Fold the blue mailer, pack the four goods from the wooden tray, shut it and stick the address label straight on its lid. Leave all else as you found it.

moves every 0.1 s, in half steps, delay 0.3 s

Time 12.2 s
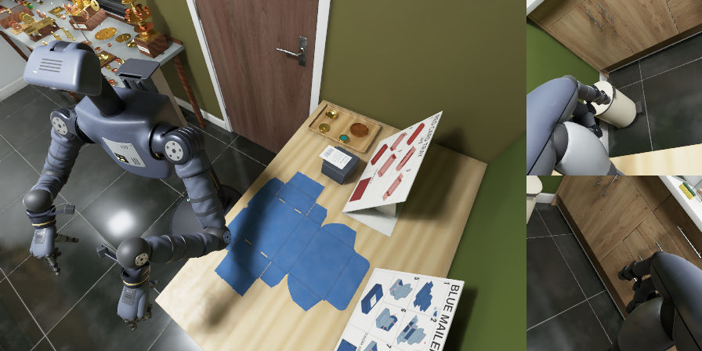C557 R308709307499599486497486401072t515488623i515606624m506544575r490540566l478539560e261705389 L398694267500600500531500595072t515512623i515394624m506456575r490460566l479461560e442710321

R503500500 L503500503 B500500547
B500500553
L503500500 B500500559
B500500565
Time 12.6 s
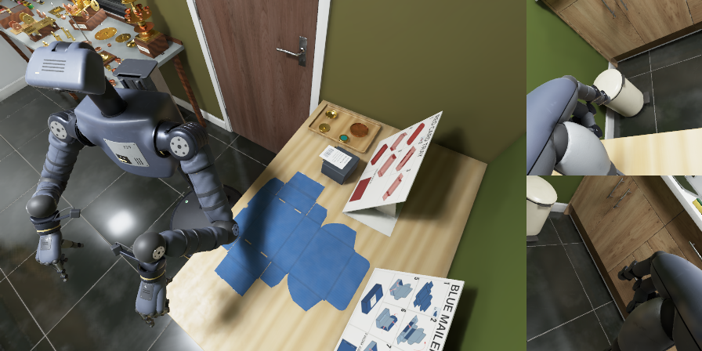C557 R317709301501599486506486401072t515488623i515606624m506544575r490540566l478539560e263705379 L411694269500600500522500597072t515512623i515394624m506456575r490460566l479461560e450710327

B500500570
R502498501 B500500573
B500500577
B500500579
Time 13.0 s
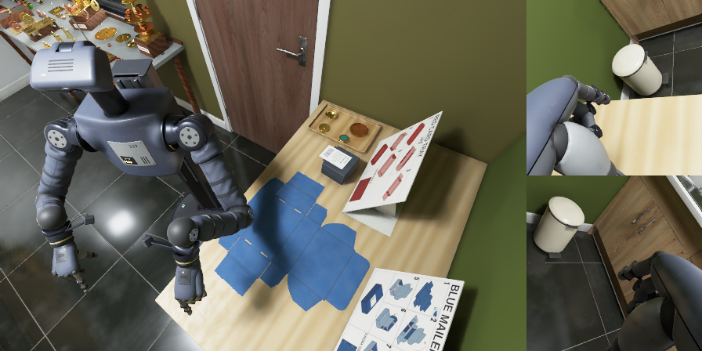C557 R337710292503599487523486404072t515488623i515606624m506544575r490540566l478539560e271705359 L436694278500600500505500600072t515512623i515394624m506456575r490460566l479461560e463710341

L502500501 B500500581
B500500582
R502500501 B500500583
B500500582
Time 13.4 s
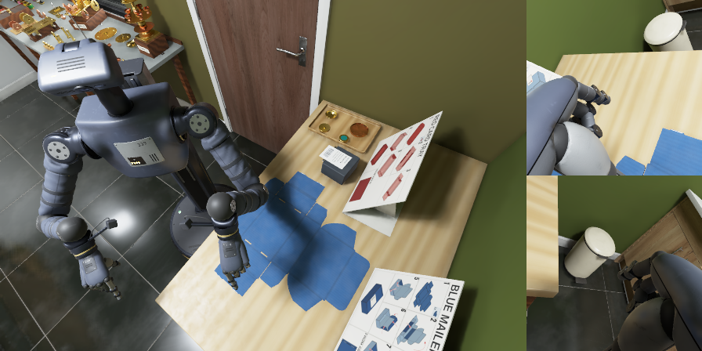C557 R365709286506599488545486412072t515488623i515606624m506544575r490540566l478539560e285705335 L464694295500600500482500598072t515512623i515394624m506456575r490460566l479461560e476710363

B500500580
B500500577
B500500574
B500500570
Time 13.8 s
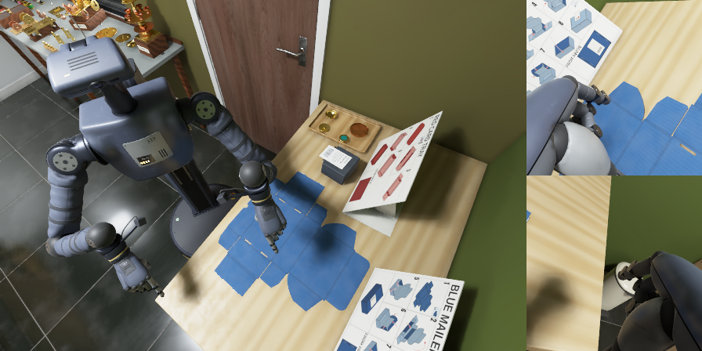C557 R396709287509599490565486426072t515488623i515606624m506544575r490540566l478539560e306705315 L490694320500600500458500591072t515512623i515394624m506456575r490460566l479461560e484710389

B500500565
R498500499 L498500499 B500500559
B500500553
B500500547
